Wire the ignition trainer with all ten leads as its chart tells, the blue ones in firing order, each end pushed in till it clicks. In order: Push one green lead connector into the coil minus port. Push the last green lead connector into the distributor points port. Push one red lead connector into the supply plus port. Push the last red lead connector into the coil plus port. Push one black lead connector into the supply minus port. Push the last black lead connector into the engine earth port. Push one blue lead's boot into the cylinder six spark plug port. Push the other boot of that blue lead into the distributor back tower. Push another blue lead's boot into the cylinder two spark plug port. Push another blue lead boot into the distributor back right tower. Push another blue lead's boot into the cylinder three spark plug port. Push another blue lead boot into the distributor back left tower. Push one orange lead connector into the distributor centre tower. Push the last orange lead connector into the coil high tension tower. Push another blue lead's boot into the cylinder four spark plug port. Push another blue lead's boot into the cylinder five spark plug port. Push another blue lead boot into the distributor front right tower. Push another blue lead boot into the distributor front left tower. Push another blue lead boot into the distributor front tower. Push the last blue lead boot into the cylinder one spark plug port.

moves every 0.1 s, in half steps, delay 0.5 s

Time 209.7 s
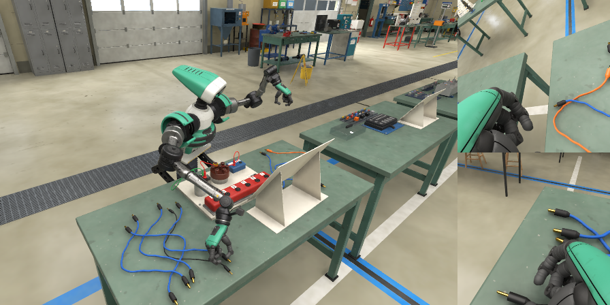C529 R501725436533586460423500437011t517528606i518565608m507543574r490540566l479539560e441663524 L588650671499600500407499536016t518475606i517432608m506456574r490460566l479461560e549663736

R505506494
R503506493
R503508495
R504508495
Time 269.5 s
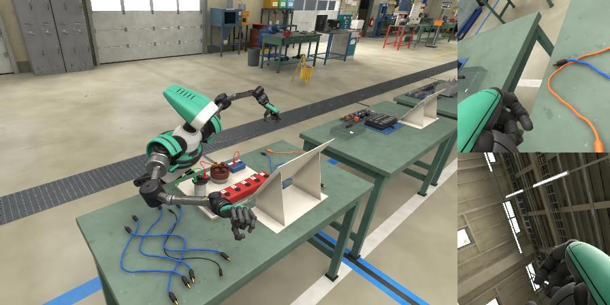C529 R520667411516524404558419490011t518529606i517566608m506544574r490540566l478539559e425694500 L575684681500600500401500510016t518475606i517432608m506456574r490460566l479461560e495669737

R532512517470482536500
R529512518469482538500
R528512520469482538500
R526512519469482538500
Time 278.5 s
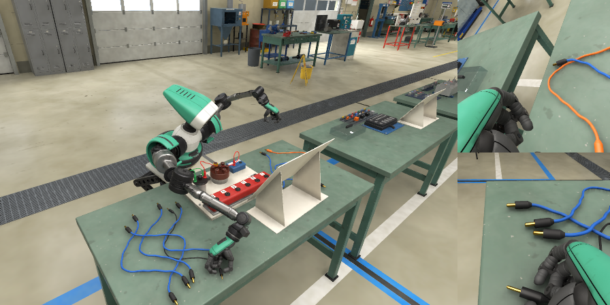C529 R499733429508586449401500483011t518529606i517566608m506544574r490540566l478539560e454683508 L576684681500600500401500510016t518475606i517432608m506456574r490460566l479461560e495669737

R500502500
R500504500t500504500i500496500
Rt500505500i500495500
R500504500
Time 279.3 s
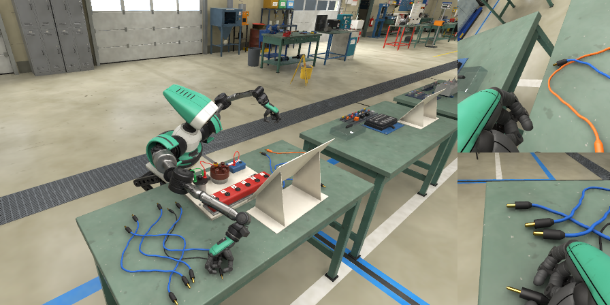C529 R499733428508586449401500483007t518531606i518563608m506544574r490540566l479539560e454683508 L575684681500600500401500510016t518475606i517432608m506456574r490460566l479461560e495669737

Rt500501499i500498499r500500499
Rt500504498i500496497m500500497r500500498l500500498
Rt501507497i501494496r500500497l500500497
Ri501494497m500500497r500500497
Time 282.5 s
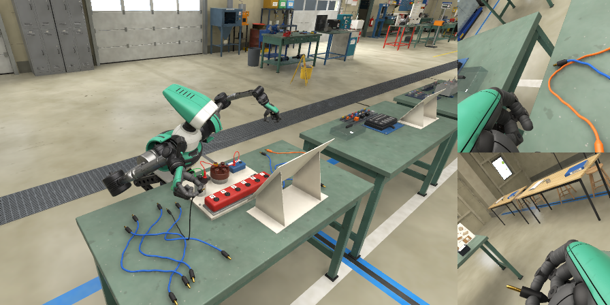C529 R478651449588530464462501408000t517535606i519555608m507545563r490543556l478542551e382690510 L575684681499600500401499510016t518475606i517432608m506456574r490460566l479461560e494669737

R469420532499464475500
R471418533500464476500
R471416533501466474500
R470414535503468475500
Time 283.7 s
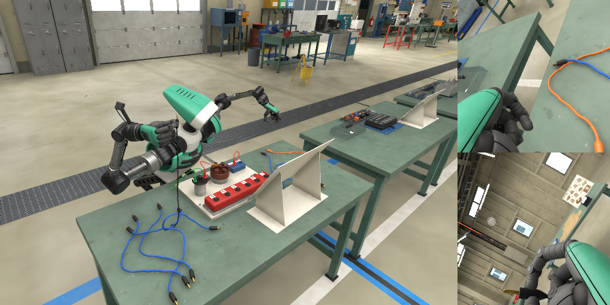C529 R460595472591475534535500406000t517534607i525555608m507545563r490543556l478542551e384684509 L575684681500600500401500510016t518475606i517432608m506456574r490460566l479461560e495669737

Rt504508495i496492495
Rt503506497i495495497
hold
Ri499495497
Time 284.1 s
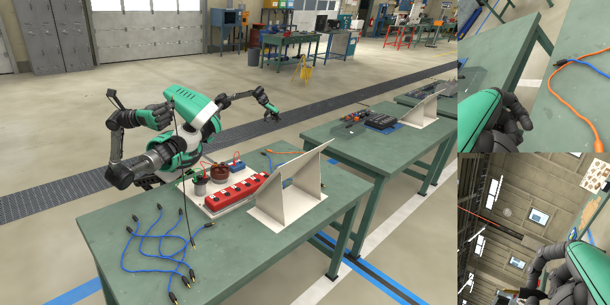C529 R458583475587470539541500409000t517534607i525555608m507545563r490543556l478542551e390677507 L575684681500600500401500510016t518475606i517432608m506456574r490460566l479461560e495669737

hold
R500502500
hold
R500500500
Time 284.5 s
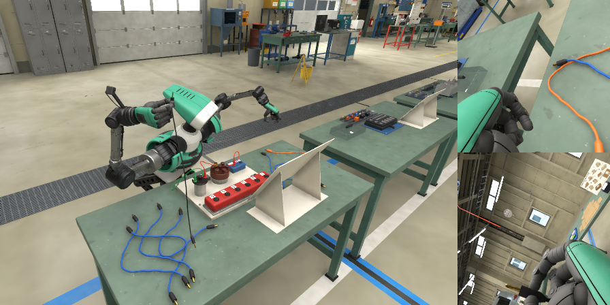C529 R457582475587470539541500409001t519535606i519556608m507545563r490543556l478542551e390677507 L575684681500600500401500510016t518475606i517432608m506456574r490460566l479461560e495669737

hold
Rt500505498
hold
hold
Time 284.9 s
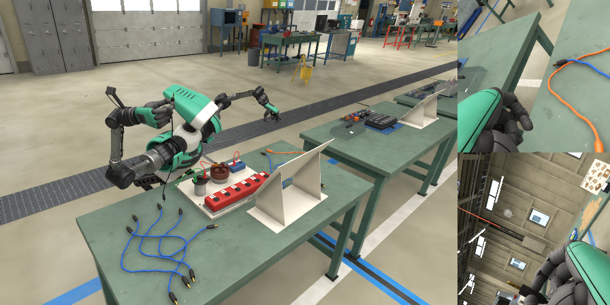C529 R457583475587470539541500409001t520535606i519556608m507545563r490543556l478542551e390677507 L575684681500600500401500510016t518475606i517432608m506456574r490460566l479461560e495669737

hold
hold
hold
hold
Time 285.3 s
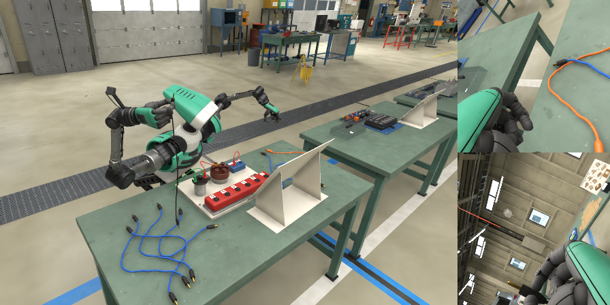C529 R458583475587470539541500409001t519535606i519556608m507545563r490543556l478542551e390677507 L575684681500600500401500510016t518475606i517432608m506456574r490460566l479461560e495669737

hold
hold
hold
Rt499505498
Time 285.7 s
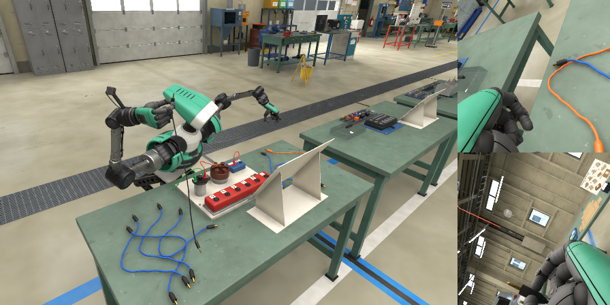C529 R458583475587470539541500409001t519535606i519556608m507545563r490543556l478542551e390677507 L575684681500600500401500510016t518475606i517432608m506456574r490460566l479461560e495669737

hold
hold
hold
hold
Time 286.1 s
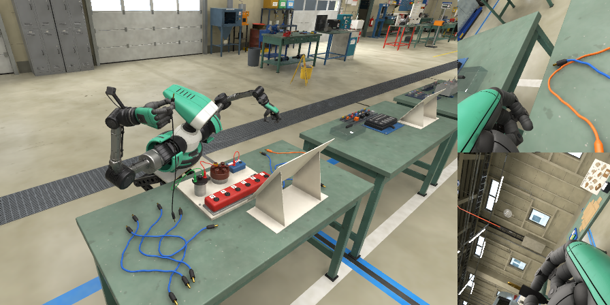C529 R458583475587470539541500409001t519535606i519556608m507545563r490543556l478542551e390677507 L575684681500600500401500510016t518475606i517432608m506456574r490460566l479461560e495669737

hold
hold
hold
hold
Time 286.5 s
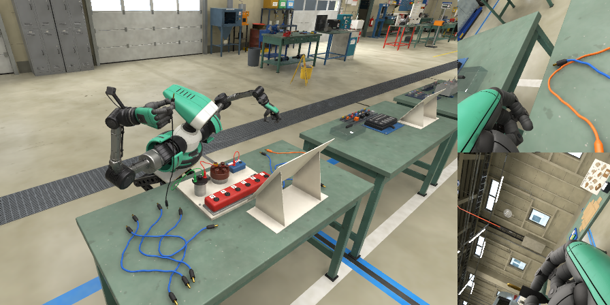C529 R458583475587470539541500409001t518535606i519556608m507545563r490543556l478542551e390677507 L575684681500600500401500510016t518475606i517432608m506456574r490460566l479461560e495669737

hold
hold
hold
hold
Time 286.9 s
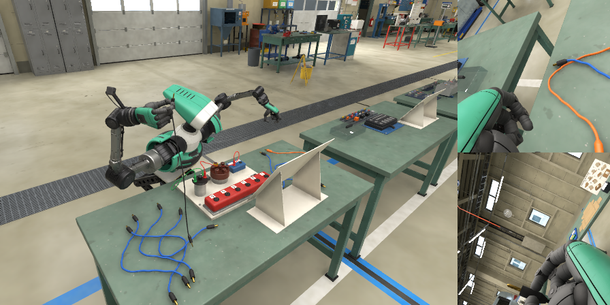C529 R458583475587470539541500409001t518535606i519556608m507545563r490543556l478542551e390677507 L575684681500600500401500510016t518475606i517432608m506456574r490460566l479461560e495669737

hold
hold
hold
hold
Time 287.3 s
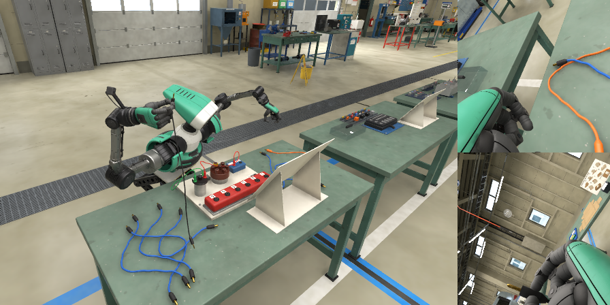C529 R458583475587470539541500409001t518535606i519556608m507545563r490543556l478542551e390677507 L575684681500600500401500510016t518475606i517432608m506456574r490460566l479461560e495669737

hold
hold
hold
hold
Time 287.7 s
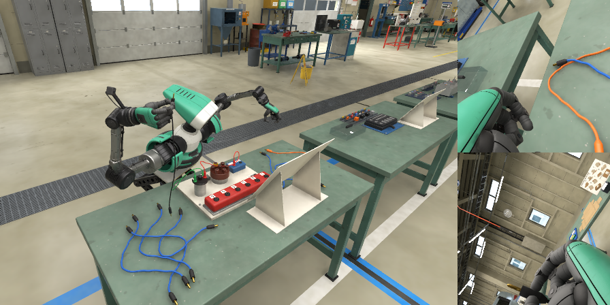C529 R458583475587470539541500409001t518535606i519556608m507545563r490543556l478542551e390677507 L575684681500600500401500510016t518475606i517432608m506456574r490460566l479461560e495669737

hold
hold
hold
hold
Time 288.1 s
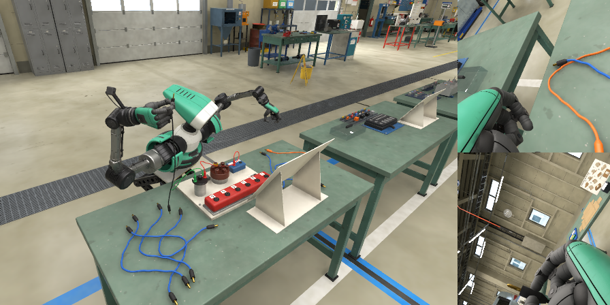C529 R458583475587470539541500409001t518535606i519556608m507545563r490543556l478542551e390677507 L575684681500600500401500510016t518475606i517432608m506456574r490460566l479461560e495669737

hold
hold
R497494501 L499494502
R494482504498500499500e499484502 L497482501e496484503
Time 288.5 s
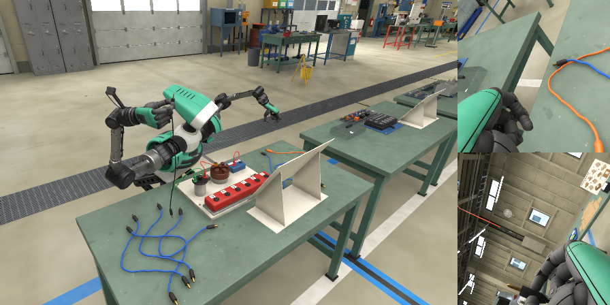C529 R458583475587470539541500409001t518535606i519556608m507545563r490543556l478542551e390677507 L575684681500600500401500510016t518475606i517432608m506456574r490460566l479461560e495669737

R493466506t499505498i501494496e494468504 L495466502499500497500e493466506
R490452506e491454505 L495452502e497456507
R493444506e496448503 L496446503e506456505
R496446503500500500500e496446503 L499446502e507456503
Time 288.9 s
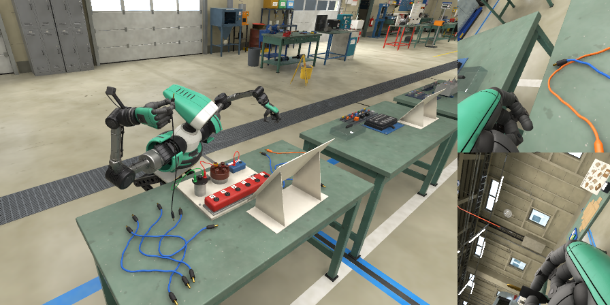C529 R457582475587470539541500409001t518535606i519556608m507545563r490543556l478542551e390677507 L575683681500600500401500510016t518475606i517432608m506456574r490460566l479461560e495669737

R503454499e493452506 L502454501e505460503
R503462499e490460506 L501464498e505466504
R503462499e489460506 L500464500e505466504
R500458500e488454507 L500458500e505464503
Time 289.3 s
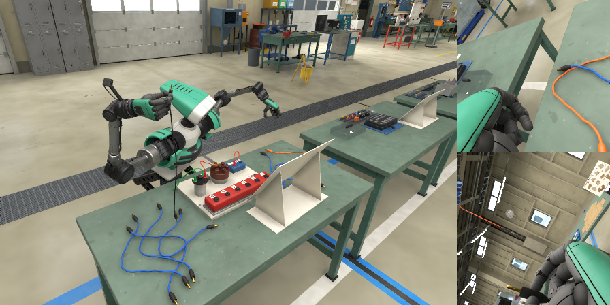C529 R455572476587470540541499409001t517534606i519556608m507545563r490543556l478542551e389668507 L574673681501600500401501510016t518475606i517432608m506456574r490460566l479461560e495661738

R500458500e490456506 L500460500e508470502
R503464499e491460505 L502464501e509474500
R505466498e494460504 L503464499e509476500
R504466497e494462504 L503466499e510478498
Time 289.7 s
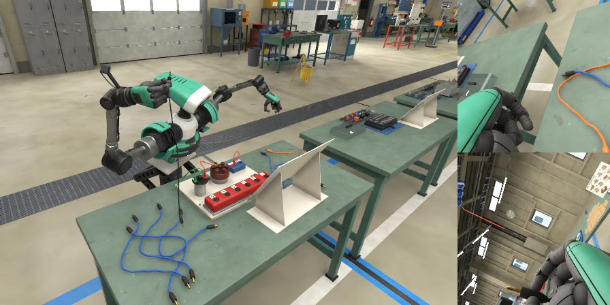C529 R456563476587470540541499409001t517534606i519556608m507545563r490543556l478542551e388658508 L575664681501600500401501511016t518475606i517432608m506456574r490460566l479461560e496653739

R504466497e498462504 L502468501499500502500e512484497
R504470497e499468502 L503472499e513488495
R506482496502500501500e492474503 L503482499e504476502
R508494497e492486503 L503494499e496480503
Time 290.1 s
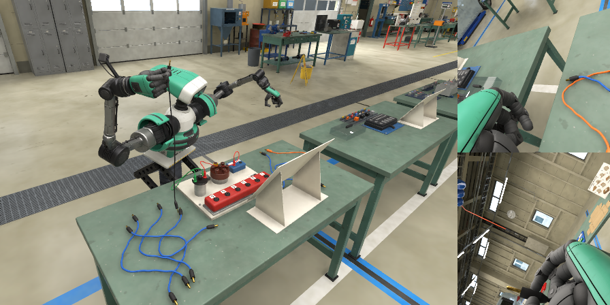C529 R456555476587470540541499409001t517534606i519556608m507545563r490543556l478542551e386648510 L575656681501600500401501511016t518475606i517432608m506456574r490460566l479461560e498647739

R503500499 Le497490501
L498504499
hold
hold
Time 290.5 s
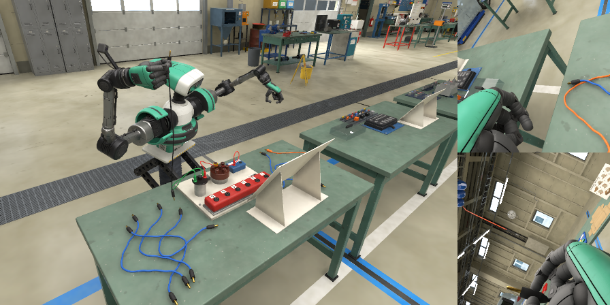C529 R457549475587470540541500409001t517534606i519556608m507545563r490543556l478542551e385641510 L575650681499600500401500511016t518475606i517432608m506456574r490460566l479461560e500643738

hold
hold
L500498500 B499505500
B496515500
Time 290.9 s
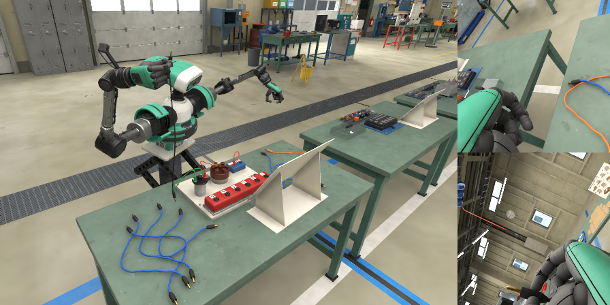C529 R458550475587470539541500409001t517534606i519556608m507545563r490543556l478542551e384641511 L575651681500600500401500511016t518475606i517432608m506456574r490460566l479461560e499641739

B492527500
B490535501
B489540501
B489541501
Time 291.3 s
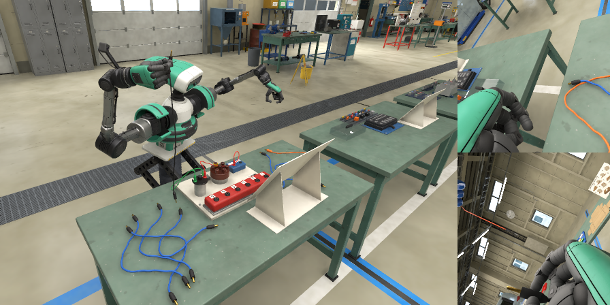C529 R458550475587470539541500409001t517534606i519556608m507545563r490543556l478542551e385641511 L575650681500600500401500511016t518475606i517432608m506456574r490460566l479461560e499642739

B490537500
B492528500
B495516500
R495502491500500500500
